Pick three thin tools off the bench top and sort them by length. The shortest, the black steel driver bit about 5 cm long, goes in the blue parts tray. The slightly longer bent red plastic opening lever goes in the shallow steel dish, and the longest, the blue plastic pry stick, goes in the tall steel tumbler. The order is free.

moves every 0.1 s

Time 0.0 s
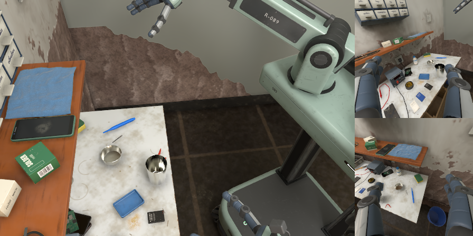C549 R474615454424550460452498588126t500425646i512574647m488574647e542591467 L522642310417509554554530578126t500575645i512426647m488426647e590632294

R500499500
hold
hold
hold
L500499499
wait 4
R499501499t500501500i500499500m500499500
R497508497501500499500t500512500i500488500m500488500
R493518494502500498500
R486534489504500496500t500510499i500490499m500490499
R480548485505499494500t500507499i500490499m500490499
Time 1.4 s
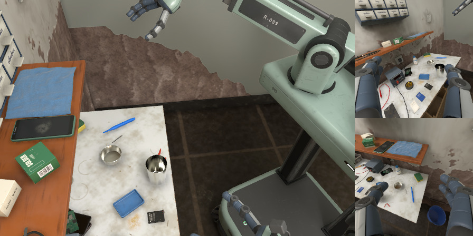C549 R473620452425553461452497588107t500437646i512561647m488561647e540594465 L522642310417509554554530578126t500575645i512426647m488426647e590632294

R476559482506499493500t500506500i500489500m500489500
R475563481506499492500t500506500i500488500m500488500
R475564480507500492500t500506500i500488498m500488498
R475565480507500491500t500507500i500488494m500488494
R475565480507500491500t500508500i500487488m500487488
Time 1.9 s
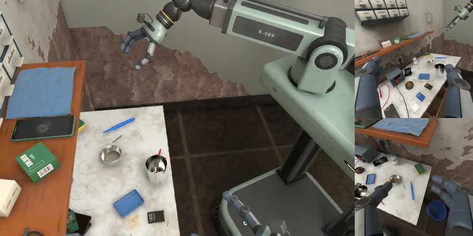C549 R462646445431564465451494587079t500447646i512543644m488543644e528609458 L522642310417509554554530578126t500575645i512426647m488426647e590632295

R474565480507500490500t500509499i500488486m500488486
R474564481508500490500t500509495i500489490m500489490
R474564480508500489500t500509491i500490495m500490495
R474564480509499489500t500510488i500490499m500490499
R474564480509499488500t500512489i500495500m500495500
